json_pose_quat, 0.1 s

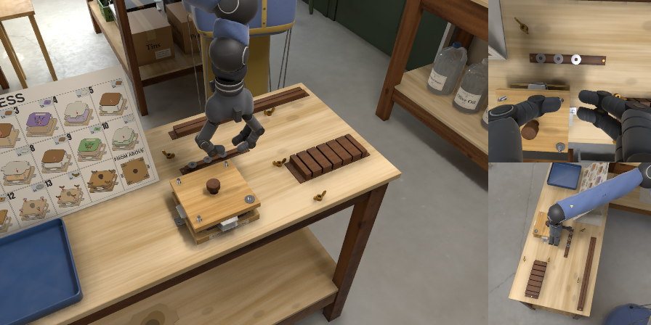R 852 -195 955, 0 -2 -100, -25 97 -2, 26, tips 0 -25 158, 15 23 160, -15 23 160. Base. Camera 1571 -301 1626, -70 14 -70, 20 98 0
{"arm": {"position": [0.852, -0.195, 0.955], "rotation": [0.003, 0.128, -0.992, 0.010], "gripper": 0.026, "thumb": [0.000, -0.025, 0.158], "index": [0.015, 0.023, 0.160], "middle": [-0.015, 0.023, 0.160]}, "base": [0.000, 0.000, 0.000]}

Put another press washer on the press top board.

{"arm": {"position": [0.805, -0.201, 0.929], "rotation": [0.005, 0.128, -0.992, 0.003]}}
